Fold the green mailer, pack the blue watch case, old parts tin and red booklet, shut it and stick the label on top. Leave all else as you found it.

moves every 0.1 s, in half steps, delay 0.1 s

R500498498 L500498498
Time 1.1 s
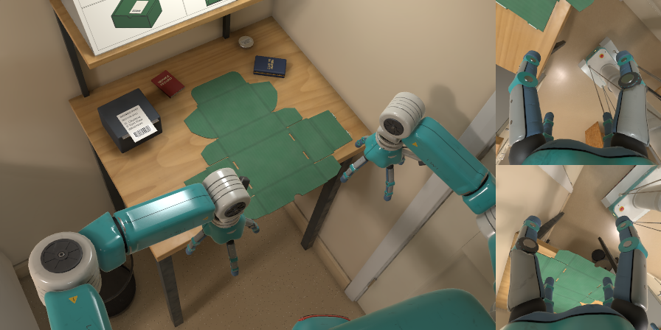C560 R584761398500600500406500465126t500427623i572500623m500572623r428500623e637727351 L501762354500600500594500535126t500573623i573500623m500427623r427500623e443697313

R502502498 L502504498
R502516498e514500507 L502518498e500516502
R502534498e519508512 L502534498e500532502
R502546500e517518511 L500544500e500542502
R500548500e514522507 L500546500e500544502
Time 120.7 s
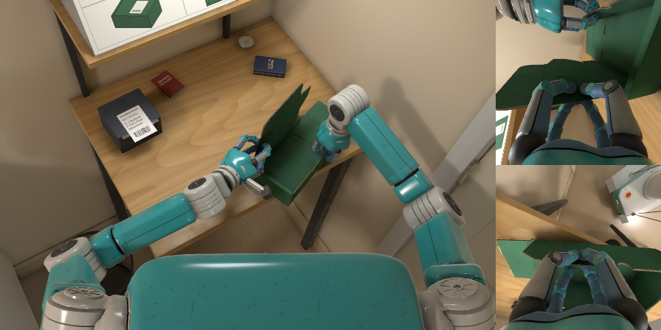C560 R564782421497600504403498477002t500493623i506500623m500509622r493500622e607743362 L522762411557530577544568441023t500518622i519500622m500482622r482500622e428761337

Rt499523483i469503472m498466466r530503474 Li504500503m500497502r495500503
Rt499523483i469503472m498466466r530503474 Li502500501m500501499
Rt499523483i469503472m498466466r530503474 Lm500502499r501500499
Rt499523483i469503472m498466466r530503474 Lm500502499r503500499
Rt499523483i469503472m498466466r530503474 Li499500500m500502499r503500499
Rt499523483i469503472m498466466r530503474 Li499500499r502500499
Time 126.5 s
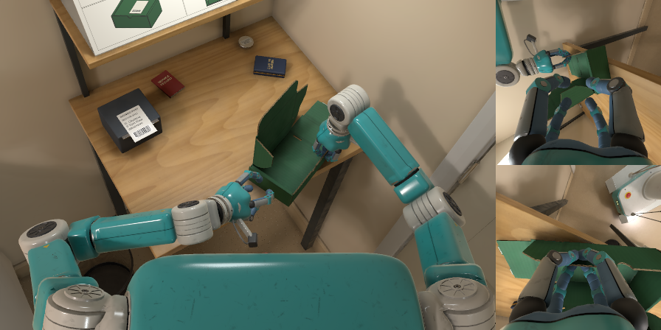C560 R564782421497600503403498477002t500493623i506500623m500508622r493500622e607743362 L519759380562556555499571430037t500525623i525500623m500475623r475500623e415747346

R485484489500518500500t499520486i471504476m498467469r528503477 L463500498494526528500
R475488481500526500500t499515491i478504484m497473477r521504485 L452502507494526528500
R468494477500532500500t499515491i478504484m497473477r521504485e487510495 L447502510496524528500
R466496475500534500500t499515491i478504484m497472476r523504483e491504498 L447504510496524528500
R465496473500536502500t499517489i476504482m497470473r525504481e496500499 L447504510494524526500
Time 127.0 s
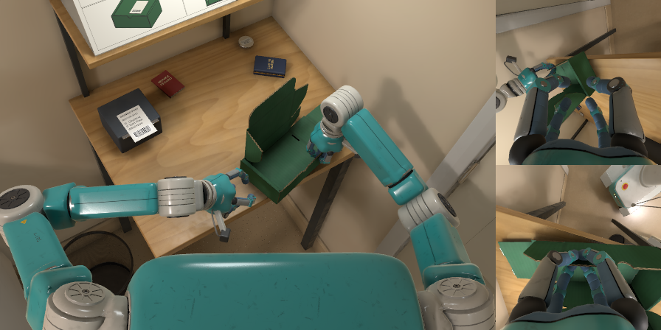C560 R558781417498600504400498498002t500493623i507500623m500508622r493500622e604745361 L507760381556574539465563431037t500525623i525500623m500475623r475500623e405728351

R465496473500536502500t499519487i473504478m498468469r527504477e494498501 L445504512494524528500
R464498475500534500500t499521485i470503475m498466466r530503474e491498504 L445504512494524528500
R460498476500534500500t499522484i469503473m498465464r531503472e487498505 L447504510494524528500
R458496477500536502500t499522484i469503473m498466466r531503473e483496506 L447504510494522528500
R458496477500536502500t499520486i471504476m498467469r528504477e481494508 L447504510496524528500
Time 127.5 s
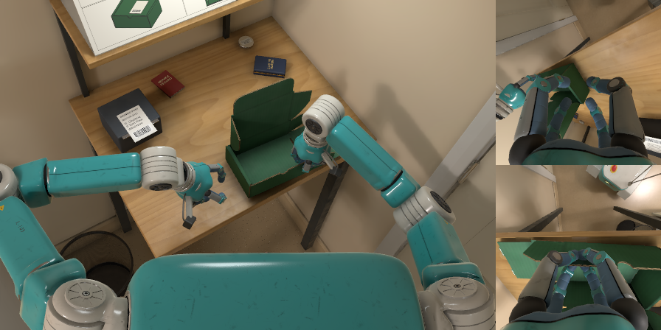C560 R548781411499600504405498531002t500493623i507500623m500508622r493500622e601744362 L492762384542588523436547439037t500525623i525500623m500475623r475500623e399713352

R456496477498536500500t499515491i477504484m497473477r521504485e479492509 L447504512496524528500
R454496478498534500500t499515491i477504484m497473477r521504485e476492510 L445504512494524528500
R454498480500534500500t499515491i477504484m497471475r523504483e475492508 L445504510494524528500
R454498480500536502500t499515490i477504483m497471475r523504482e474490510 L446504508494524528500
R450496481500536502500t499515490i477504483m497471475r523504482e470488511 L449504510496524528500
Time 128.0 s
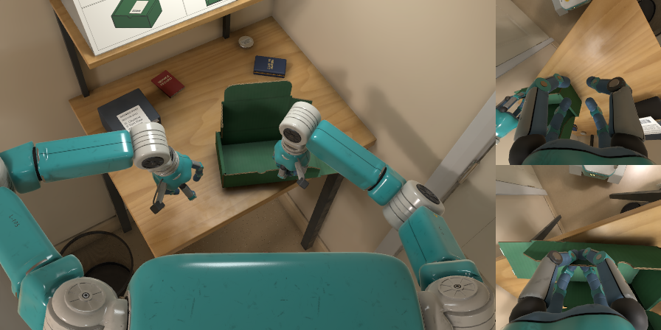C560 R536781405500600504420498560002t500493623i507500623m500508622r493500622e595741365 L477764387522597512415525454037t500525623i525500623m500475623r475500623e398705353

R449496485500536500500t499515490i477504483m497471475r523504482e465486510 L447504510496524528500
R448496487500536500500t499515490i477504483m497471475r523504482e456492506 L449504510494522526500
R448496487502536500500t499515491i477504484m497471475r523504483e452498499 L466502506496514517500
R447498485502534502500t499515491i477504484m497471475r523504483
R445496486500534502500t499515490i477504483m497471475r523504482 L500498498
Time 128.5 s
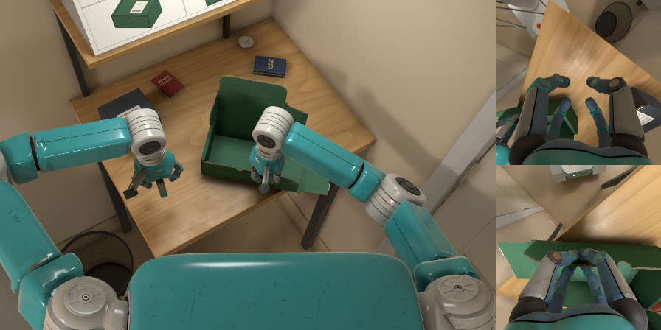C560 R522780402502600504444498583002t500493623i507500623m500508622r493500622e583740366 L465765390503600505405505470037t500525623i525500623m500475623r475500623e399702354

R450496487500534500500t499515490i477504483m497472475r523504482
R467496491502522500500t499515490i477504483m497472475r523504482
Rt499515491i477504483m497472475r523504482
Rt499515491i477504483m497472475r523504482
Rt499515491i477504484m497472476r523504483
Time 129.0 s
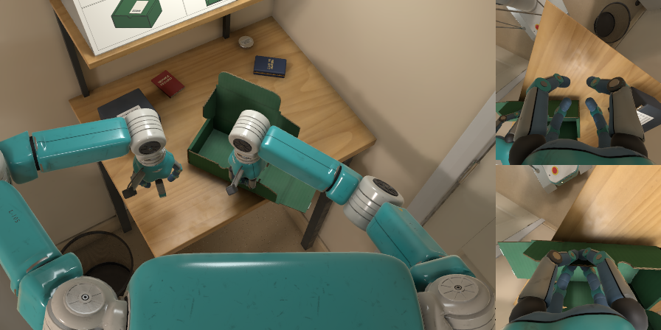C560 R513780400502600504462497592002t500493623i507500623m500508622r493500622e576739365 L465765389503600505405505470037t500525623i525500623m500475623r475500623e399702354

R500498498500500500500t499515491i477504484m497472476r523504483
Rt499515491i477504484m497472476r523504483
Rt499515490i477504483m497472475r523504482
Rt499515490i477504483m497472475r523504482 L499496496
Rt499515491i477504484m497472476r523504483
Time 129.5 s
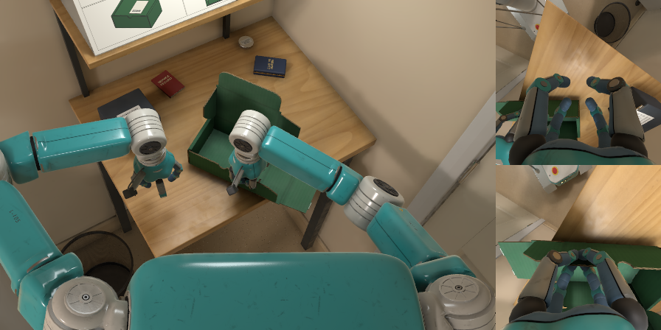C560 R513780400502600504462498592002t500493623i507500623m500508622r493500622e576740365 L465765389503600506405505470037t500525623i525500623m500475623r475500623e398702354

Rt499515491i477504483m497472475r523504482
Rt499515491i477504483m497472475r523504482
Rt499515491i477504484m497472476r523504483
R501498496t499515491i477504484m497472476r523504483
R504502491t499515490i477504483m497472475r523504482
R508506490t499515490i477504483m497472475r523504482
R506506492t499515491i477504484m497472476r523504483
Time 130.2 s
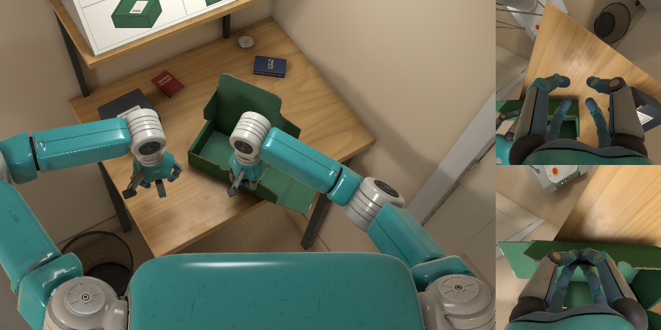C560 R514781398502600503462498592002t500493623i507500623m500508622r493500622e577741364 L465765389503600505405505470037t500525623i525500623m500475623r475500623e398702354

R501504496t499515491i477504484m497472476r523504482
R500502498t499515491i477504484m497472476r523504482
Rt499515490i477504483m497472475r523504482
Rt499515491i477504484m497472476r523504483
Rt499515491i477504484m497472476r523504483
Rt499509495i487502492m498483488r514502491
R502498498t500501499i499500499m500498499r501500499
Rt500499500i501500500m500501500r499500500
Rt500497500i502500500m500502500r498500500
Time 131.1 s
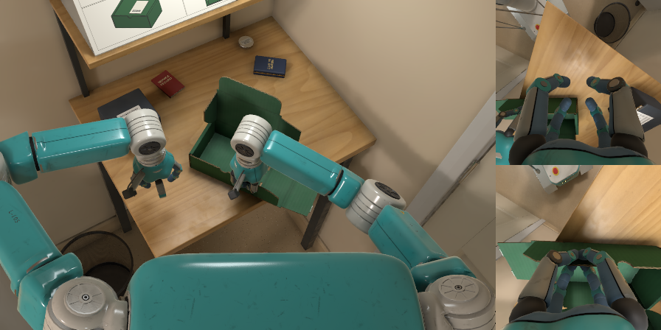C560 R514782398502600504462497592004t500492623i508500623m500509622r491500622e577741364 L465765389503600506405505470037t500525623i525500623m500475623r475500623e398702354

Rt500496500i503500500m500503500r497500500
Rt500492500i509500500m500507500r493500500
Rt500482500i519500500m500518500r482500500
Rt500477500i526500499m500525500r475500500
Rt500480500i523500500m500522501r478500501
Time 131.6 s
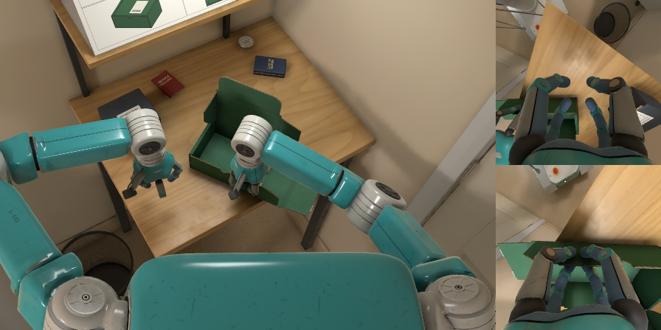C560 R514782398502600504462497592029t500478623i520500623m500521622r480500622e577741364 L465765389503600505405505470037t500525623i525500623m500475623r475500623e398702354

Ri514500500m500513501
hold
hold
R500494498
R500486498
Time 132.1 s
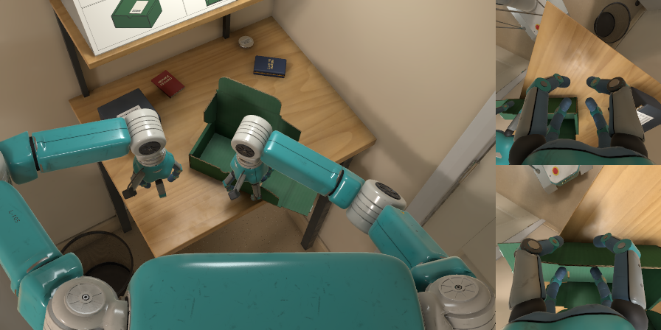C560 R514782398502600504462497592062t500462623i538500623m500537623r462500623e577741364 L465765389503600506405505470037t500525623i525500623m500475623r475500623e398702354

R500472498
R502456498e508474519
R517452494502502508500e538472524
R544464486504504520500e589492513
R570480476509504529500e629508497
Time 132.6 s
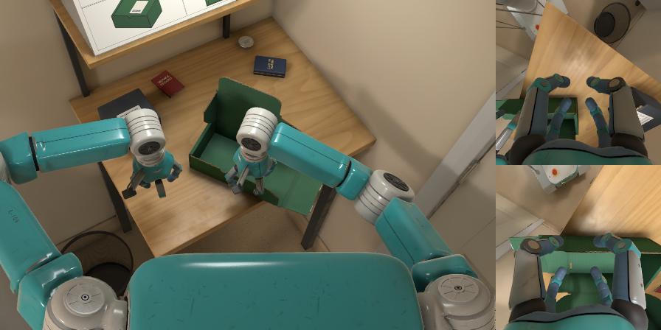C560 R518773397495600506463493593062t500462623i538500623m500537623r462500623e587737368 L465765389503600505405505470037t500525623i525500623m500475623r475500623e398702354

R585492468510504535500e644524473
R590500473510504535500
R593510485509502529500
R596518499510502524500 L512500508
R597524511509500521500 L539504528
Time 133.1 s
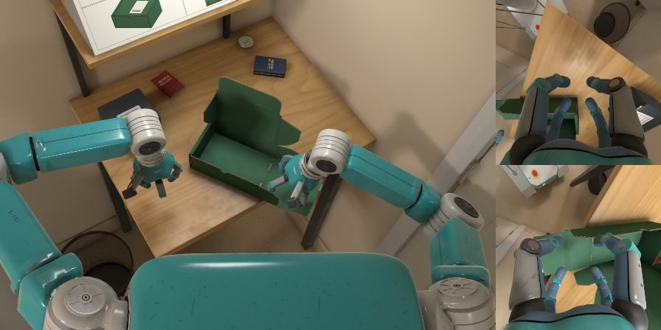C560 R542775393468593516471475592062t500462623i538500623m500537623r462500623e622745354 L466765390503600506405505470037t500525623i525500623m500475623r475500623e399702354

R579522513506500515500 L559506544500498502500
R541512509503500505500 L566506548
L564506549502498500500
R498496498 L564506549
R500496498500500500500 L562508545500498500500
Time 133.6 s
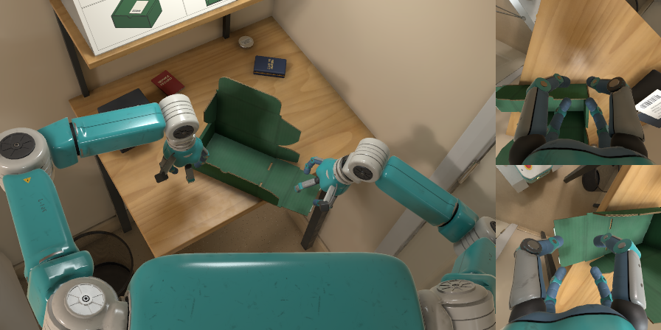C560 R552778395462591518472470591062t500462623i538500623m500537623r462500623e632745346 L483768403503600506405505468037t500525623i525500623m500475623r475500623e417706366

L556516539500498500500
L541526528
L520532514
L507536505
L502538500
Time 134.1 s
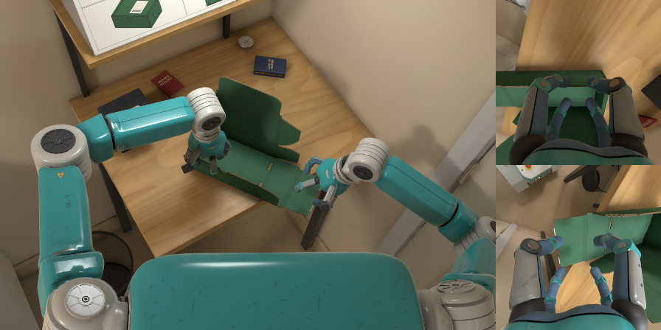C560 R552778395462591518472470591062t500462623i538500623m500537623r462500623e632745346 L492775410503600506406504467037t500525623i525500623m500475623r475500623e428712369

R500498498 L500532498
L500514498
L500502498
hold
hold
hold
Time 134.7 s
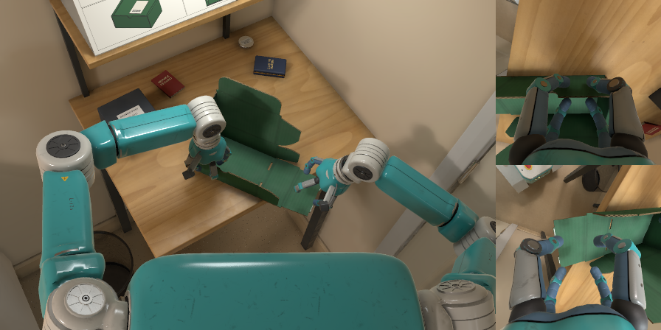C560 R552778395462591518472470591062t500462623i538500623m500537623r462500623e632745346 L492780410503600506406505467037t500525623i525500623m500475623r475500623e429714369

hold
R502496498
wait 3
Lt500494500i495500500m500506500r506500500
L500496498500498500500
Lt500494500m500506500r506500500
Lt500494499i495500500m500506499r506500499
Lt500494499i495500500m500506499r506500499
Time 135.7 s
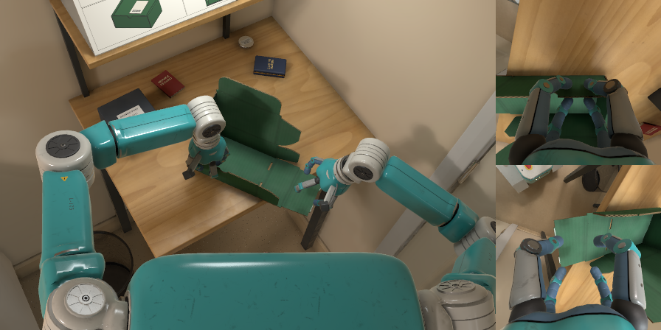C560 R553778395462591518472470591062t500462623i538500623m500537623r462500623e632745346 L492780410503600506406505467025t500519623i521500623m500480623r480500624e429714369

Lt500495500i495500500m500505500r506500500
Lt500496500i495500500m500505500r505500500
Lt500496500i495500500m500505500r505500500
Lt500495500i495500500m500505500r505500500
Lt500495500i495500500m500505500r505500500
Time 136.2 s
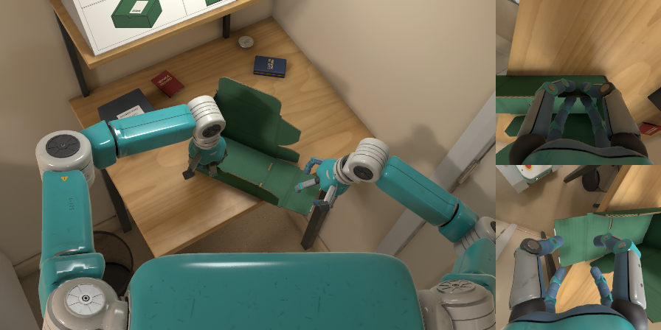C560 R553778395462591518472470591062t500462623i538500623m500537623r462500623e632745346 L492780410503600506406505467010t500512623i514500623m500488623r488500623e429714369

Lt500495500i495500500m500505500r505500500
L502498500t500501500i494500500m500501500r501500500
Li494500499r500500499
Lt500489494i486500492m500515491r516500491
L500498498t500479487i475500480m500527480r528500480
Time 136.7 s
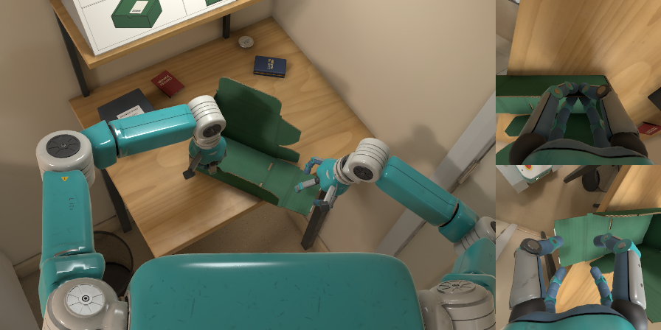C560 R553778395462591518472470591062t500462623i538500623m500537623r462500623e632745346 L492780410503600506406505467007t500510624i509500624m500490624r490500624e429714369

Lt500476484i470500473m500532474r533500474
L500498498t500478484i470500474m500531474
L500502498t500478484i470500474m500531474r531500474
L500508500i469500473r532500473
L500512500t500477482i468500471m500533471r533500470
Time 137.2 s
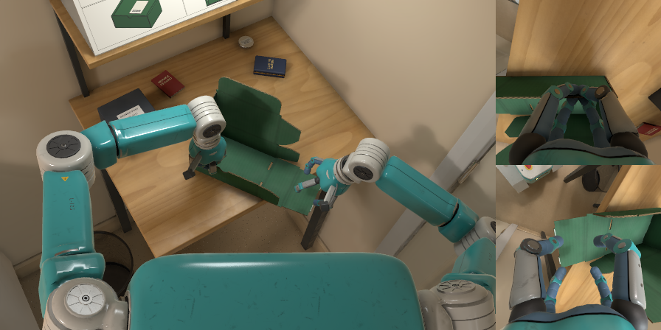C560 R553778395462591518472470591062t500462623i538500623m500537623r462500623e632745346 L492780410503600506406505467001t500507622i507500623m500492622r493500623e429714369

L500516500
hold
Lt500476482
hold
hold
R509512533500500502500 L500518498
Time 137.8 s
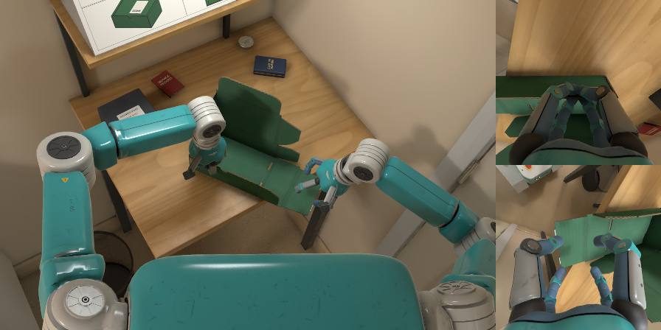C560 R553778394462591518472470591062t500462623i538500623m500537623r462500623e632745346 L492780410503600506406505467000t500506622i507500622m500492622r493500622e429715369

R519524567501498506500 L500520498
R523530581501498506500 L500522500
R518530578503498505500
R498524564506500509500
R476516547507500513500
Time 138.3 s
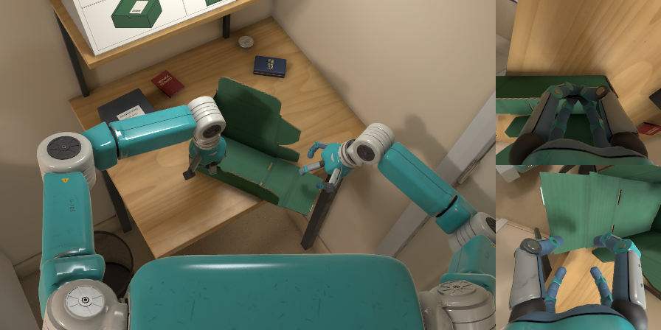C560 R556785413456588520473466590062t500462623i538500623m500537623r462500623e628745350 L492780410503600506406505467000t500506622i507500622m500492622r493500622e429715369

R460508515507500511500
R458502487507500505500
R463500463507500496500
R467498452508500490500
R466498457507502478500
